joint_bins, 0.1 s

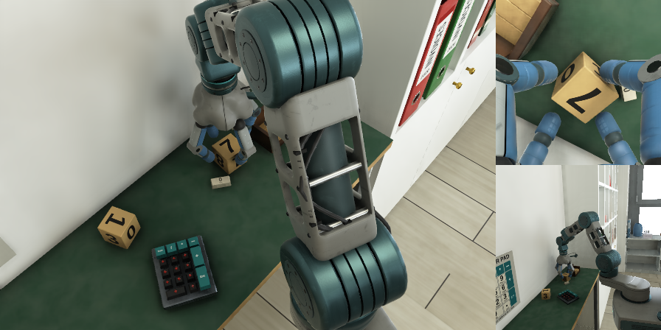R joints 26 2 23 107 0 50 -105, 542 -253 48, 0 0 -100, 24 97 0, 62, tips 0 -41 158, 42 0 158, 0 40 158, -42 0 158. Torso joints 489. Camera 145 165 765, 37 -45 -81, -79 -61 -3

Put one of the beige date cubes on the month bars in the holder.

128 128 126 130 128 127 126 85 128 130 128 126 128 128 128 126 128 130 128 128 128
